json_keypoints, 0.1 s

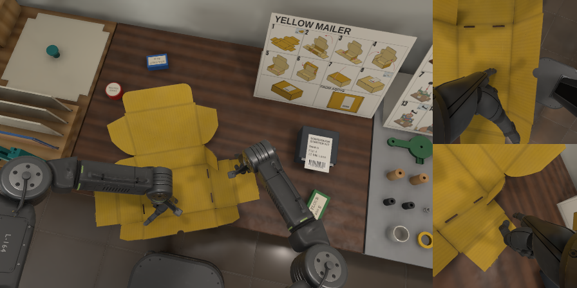R 544 -195 848, -47 -23 -85, 75 41 -52, 0, tips 36 68 75, 22 120 82, 5 30 61, -7 28 55, -17 29 51. L 370 48 839, -72 31 -63, -58 25 78, 77, tips 4 14 100, 23 -121 80, 4 -30 61, -8 -28 54, -17 -29 51. Base. Camera 342 -141 1830, 28 6 -96, 20 -98 0
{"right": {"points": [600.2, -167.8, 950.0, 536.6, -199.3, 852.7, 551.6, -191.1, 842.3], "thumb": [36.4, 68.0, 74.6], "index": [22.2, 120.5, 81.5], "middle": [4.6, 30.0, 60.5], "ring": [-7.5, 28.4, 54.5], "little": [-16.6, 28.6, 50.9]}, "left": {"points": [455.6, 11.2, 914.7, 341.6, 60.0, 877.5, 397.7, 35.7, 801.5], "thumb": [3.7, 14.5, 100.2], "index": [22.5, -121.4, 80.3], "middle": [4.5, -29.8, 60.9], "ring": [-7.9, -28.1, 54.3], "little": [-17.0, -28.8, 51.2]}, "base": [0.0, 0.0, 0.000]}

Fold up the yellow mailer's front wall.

{"right": {"points": [620.0, -157.1, 924.6, 554.0, -189.7, 829.4, 569.1, -182.3, 818.5], "index": [22.1, 120.1, 80.8], "middle": [4.6, 29.4, 61.1], "ring": [-7.5, 28.0, 55.4], "little": [-16.0, 28.3, 51.4]}, "left": {"points": [452.4, 10.2, 904.2, 341.0, 60.2, 870.0, 383.3, 41.0, 802.5], "thumb": [3.8, 14.5, 100.2], "index": [29.2, -107.1, 92.6], "middle": [4.5, -29.5, 61.6], "ring": [-7.7, -27.7, 55.3], "little": [-16.3, -29.0, 51.1]}, "base": [-0.1, 0.0, 0.000]}
